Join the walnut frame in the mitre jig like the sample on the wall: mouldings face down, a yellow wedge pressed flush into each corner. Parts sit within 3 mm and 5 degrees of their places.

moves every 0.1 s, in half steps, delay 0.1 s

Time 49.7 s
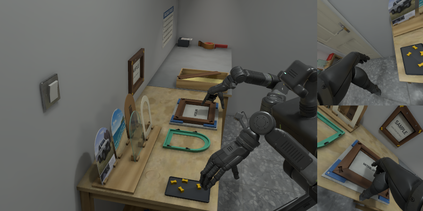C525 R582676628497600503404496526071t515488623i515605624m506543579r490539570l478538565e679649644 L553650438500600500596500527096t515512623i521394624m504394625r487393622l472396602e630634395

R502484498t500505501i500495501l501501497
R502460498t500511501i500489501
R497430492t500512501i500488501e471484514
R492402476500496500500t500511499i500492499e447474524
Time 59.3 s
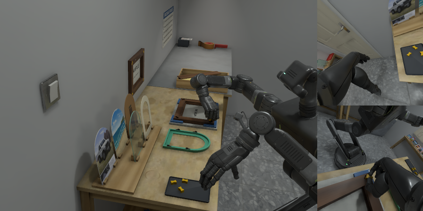C525 R577687605504600503554500416000t518534607i519554609m506544566r490541559l478540553e627652653 L553650438500600500596500527096t515512623i521394624m504394625r487393622l472396602e630634395

R502498498504500494500l501501499
R500502498507500483500i500496497m500500499
R498504496509500479500
R500504498i501496497r500500499
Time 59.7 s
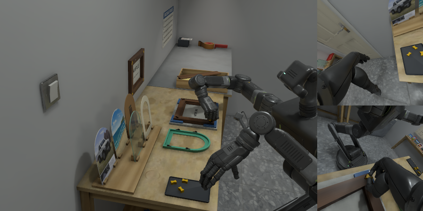C525 R577688605512599506553499416000t518534607i519554608m506544565r490542558l479541553e625652653 L553650438500600500596500527096t515512623i521394624m504394625r487393622l472396602e630634395

Ri501497498
R504500500t500503498r500500501
R502502498m500500501l500500501
R502506498
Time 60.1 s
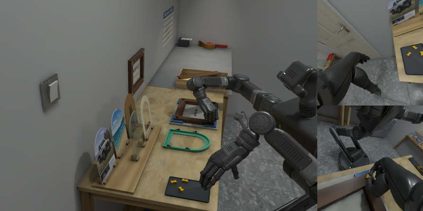C525 R577689605515599507553498415000t518534607i519554608m506544565r490542558l479541553e622651652 L553650438500600500596500527096t515512623i521394624m504394625r487393622l472396602e630634395

R502506498
R502506500
R502506500t500504498i500496498
Rr500500499
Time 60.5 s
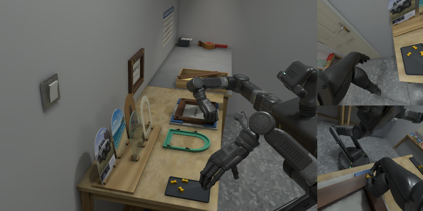C525 R577690605515599507553498415000t518534606i519554608m506544566r490542559l478541553e622651652 L553650438500600500596500527096t515512623i521394624m504394625r487393622l472396602e630634395

Rm500500499l500500499
Rt501503498i501497498
Rm500500501l501500500
Rt500502499m500500501l500500501
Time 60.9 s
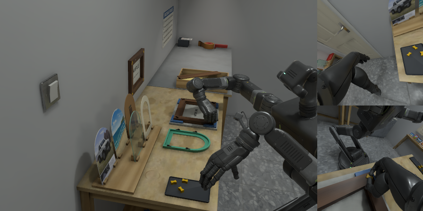C525 R577691605515599507553498415000t518534606i519554608m507544565r490542558l478541553e622651652 L553650438500600500596500527096t515512623i521394624m504394625r487393622l472396602e630634395

R502498498t500501500i500499500
Rt500499500i499500500m500500499l499500500
Rt500498500i500502500
R502496500t500497500i500503500l500500499
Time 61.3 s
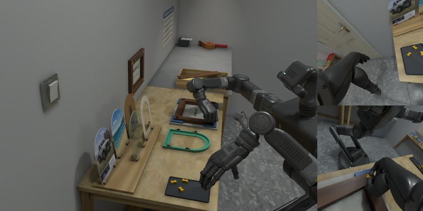C525 R577691605515599507553498415000t518534607i519554608m507544566r490542558l478541553e622651652 L553650438500600500596500527096t515512623i521394624m504394625r487393622l472396602e630634395

R500490502504498502500t500495501i499508500m500500502r500500502l501500501
R496486506506498504500t499494500i498510500m500500506r500498503
R491488515511498507500t500497500m500500506r500498504l501498503
R487494519515498509500m500500506r500498504l501498503
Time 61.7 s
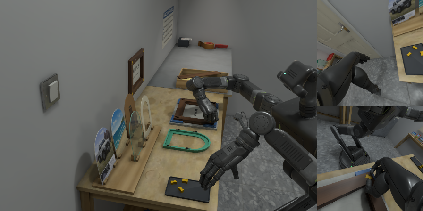C525 R576689606513599510554501416011t517528607i518564608m507544569r490541560l478541554e622651652 L553650438500600500596500527096t515512623i521394624m504394625r487393622l472396602e630634395

R489502515513498507500t500501500l500500503
R495510508508498505500r500500502l500500503
R500516502m500500501r500500502
R504516500l501499502
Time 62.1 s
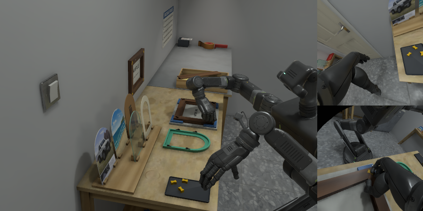C525 R574691609508598518555510417012t517528607i517566608m507544573r490540564l478540558e621651652 L553650438500600500596500527096t515512623i521394624m504394625r487393622l472396602e630634395

R502514500r500500502
hold
hold
R500498502
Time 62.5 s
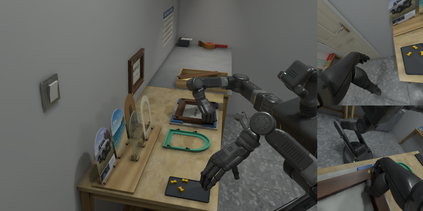C525 R574691609508598517555510417010t517529607i518564605m507544574r490540566l479539559e621651652 L553650437500600500596500527096t515512623i521394624m504394625r487393622l472396602e630634395

R502484502i499503504
R510466499
R522448493i500501501
R524428472500506502500i500499499
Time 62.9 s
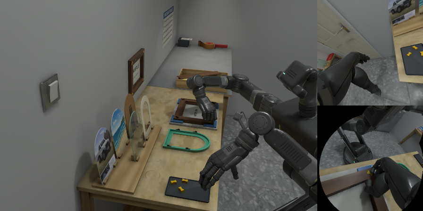C525 R575687609508598517555510417012t517529607i517567609m507544574r490540566l479539559e621651652 L552650438500600500596500527096t515512623i521394624m504394625r487393622l472396602e630634395

R519418449500516502500
R496432416498528506500
R475458391499536508500
R460482380499540508500
